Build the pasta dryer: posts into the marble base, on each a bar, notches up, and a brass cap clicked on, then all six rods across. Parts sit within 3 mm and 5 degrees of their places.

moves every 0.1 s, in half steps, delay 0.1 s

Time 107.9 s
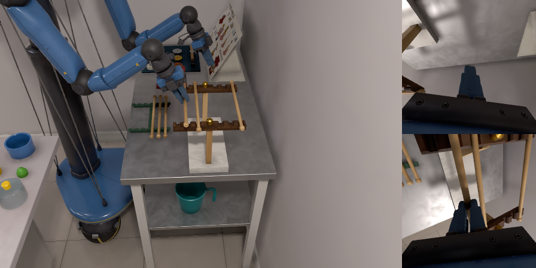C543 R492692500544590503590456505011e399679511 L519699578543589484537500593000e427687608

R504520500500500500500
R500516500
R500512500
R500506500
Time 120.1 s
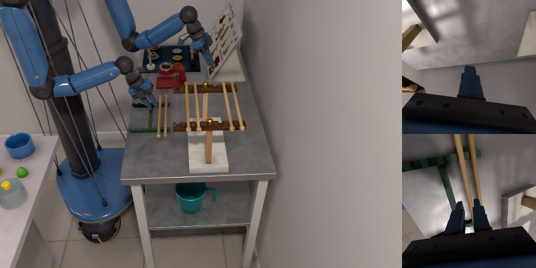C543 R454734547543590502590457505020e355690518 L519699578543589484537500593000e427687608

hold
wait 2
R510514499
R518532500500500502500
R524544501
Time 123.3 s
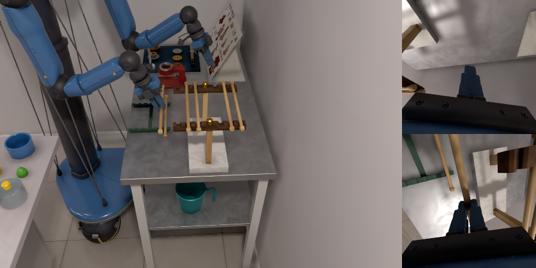C543 R469706509542591503591458504011e372688517 L519699578543589484537500593000e427687608

R547418454500500498500
R552440465
R552472480500498496500
R539492491
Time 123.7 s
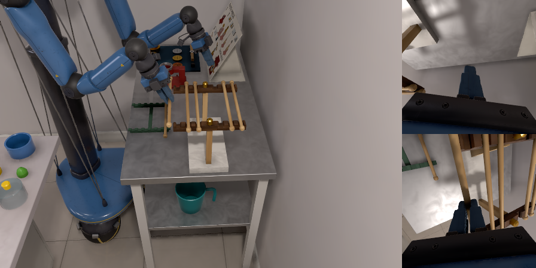C543 R479691500543590503590457504011e388684512 L519699578543589484537500593000e427687608

R516498498
hold
R498498500500500498500
hold
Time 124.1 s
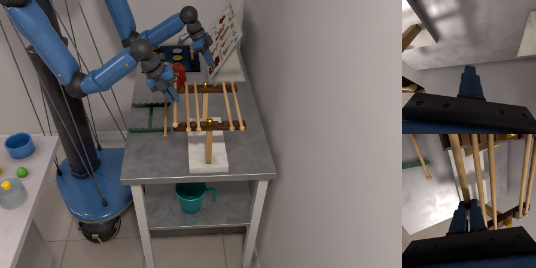C543 R483691499544590503589456505011e392682512 L519699578543589484537500593000e427687608

R500500500
R506506501
R514516500
R514520500
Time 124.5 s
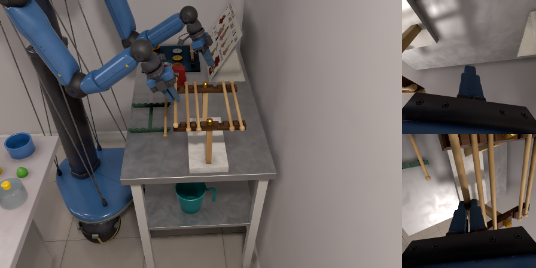C543 R484692499545589503589455505011e392682512 L519699578543589484537500593000e427687608

R508520501
R502518500
R500514500
R498510500
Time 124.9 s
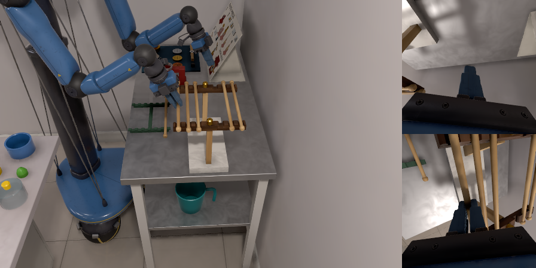C543 R486696499545589503589455505011e391683512 L519699578543589484537500593000e427687608

hold
R500502500
hold
hold
hold
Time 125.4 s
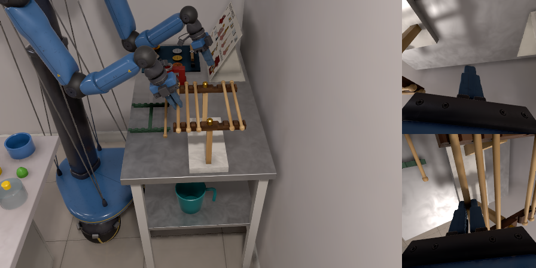C543 R486697499545589503589455505011e391683512 L519699578543589484537500593000e427687608

R500498500500500500510
R500498500500500500509
hold
hold
hold
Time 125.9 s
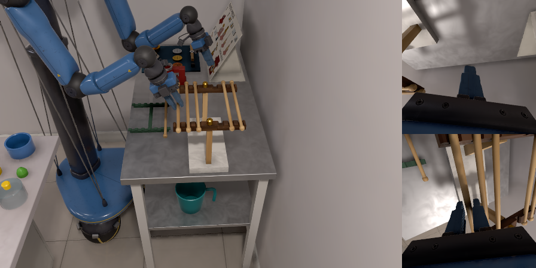C543 R486697499545589503589455505020e391683512 L519699578543589484537500593000e427687608

hold
R492490501
R480472502
R462476515
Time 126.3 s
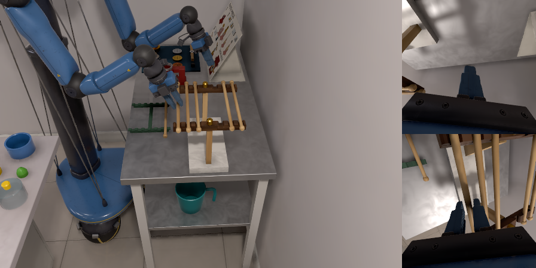C543 R485696499545589503589455505020e391683512 L519699578543589484537500593000e427687608

R442502535
R432528553
R433542563
R444550565
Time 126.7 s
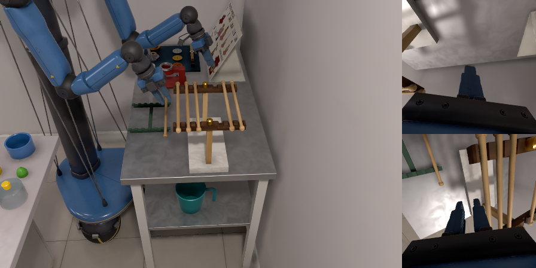C543 R472697508545589503589455505020e381686515 L519699578543589484537500593000e427687608

R456558568
R474564570
R492570569
R499572571
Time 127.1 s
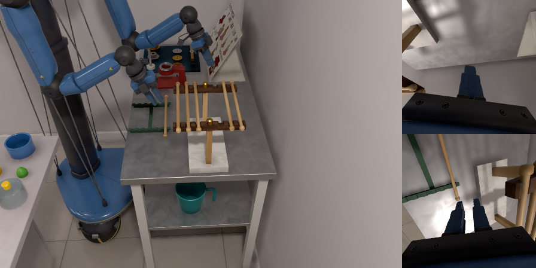C543 R464711523545589503589455505020e365689519 L519699578543589484537499593000e427687608

R499572571
R492570569
R488564568
R485556560500498500500
